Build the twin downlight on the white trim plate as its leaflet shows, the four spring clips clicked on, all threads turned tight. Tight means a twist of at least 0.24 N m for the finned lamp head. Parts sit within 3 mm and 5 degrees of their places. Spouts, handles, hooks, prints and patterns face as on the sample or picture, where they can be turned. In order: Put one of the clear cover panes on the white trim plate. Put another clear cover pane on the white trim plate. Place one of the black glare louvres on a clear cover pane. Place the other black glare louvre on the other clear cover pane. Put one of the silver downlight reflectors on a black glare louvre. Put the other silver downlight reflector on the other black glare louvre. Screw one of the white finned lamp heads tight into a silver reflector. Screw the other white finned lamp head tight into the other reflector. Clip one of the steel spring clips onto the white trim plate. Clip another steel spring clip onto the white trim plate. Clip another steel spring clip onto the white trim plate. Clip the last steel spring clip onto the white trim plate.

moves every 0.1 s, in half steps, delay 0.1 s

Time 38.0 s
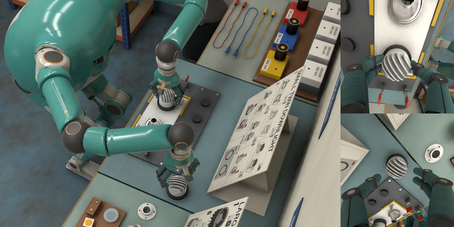C554 R511818421500600500409500458070t500456646i512543647m488543647e439777429 L501827505500600500413500550049t500533645i512466646m488467646e530769575

L502504501502592501500e503512500
L500504500500594500500
L500504500500590500500
L500504500502576501500
L500504500502558501500
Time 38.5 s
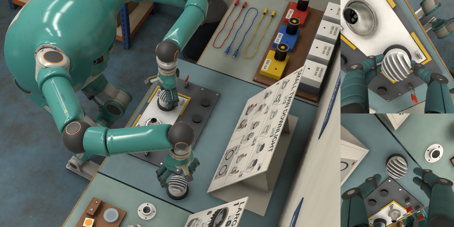C554 R511818421500600500409500458070t500456646i512543647m488543647e439777429 L502828505500600500477500597049t500533645i512466646m488467646e530772575

L499504502500534500500
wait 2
Lt500482495i500516497m500515497
L499502502t500494499i500505499m500505499
Lt500501500i500499500m500499500
Lt500502500i500498500m500498500
Lt500503500i500497500m500497500
